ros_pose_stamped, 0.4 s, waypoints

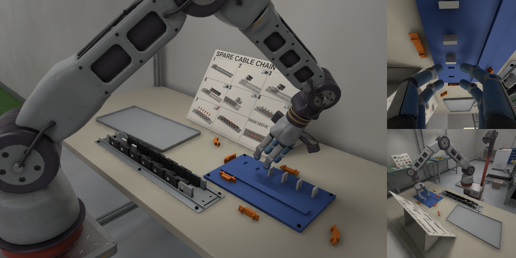R 855 -177 900, -1 42 -91, -100 -1 0, 32, tips 18 -24 147, 18 24 146, -18 24 146, -18 -24 146. Base. Camera 154 -574 1341, 64 64 -42, 71 -70 3
pose: {position: {x: 0.8546, y: -0.1768, z: 0.9001}, orientation: {x: -0.693, y: 0.688, z: 0.153, w: 0.150}}
gripper: {position: 0.0318}
thumb: {thumb_x: 0.0179, thumb_y: -0.0237, thumb_z: 0.1465}
index: {index_x: 0.0184, index_y: 0.0241, index_z: 0.1465}
middle: {middle_x: -0.0184, middle_y: 0.0237, middle_z: 0.1462}
ring: {ring_x: -0.0184, ring_y: -0.0239, ring_z: 0.1465}
base: {forward: 0.0000, left: 0.0000, turn_left: 0.000}

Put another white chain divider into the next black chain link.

pose: {position: {x: 0.8547, y: -0.1769, z: 0.8864}, orientation: {x: -0.693, y: 0.688, z: 0.152, w: 0.150}}
gripper: {position: 0.0319}
thumb: {thumb_x: 0.0179, thumb_y: -0.0235, thumb_z: 0.1465}
index: {index_x: 0.0184, index_y: 0.0239, index_z: 0.1465}
middle: {middle_x: -0.0184, middle_y: 0.0238, middle_z: 0.1462}
ring: {ring_x: -0.0184, ring_y: -0.0230, ring_z: 0.1465}
base: {forward: 0.0000, left: 0.0002, turn_left: 0.000}
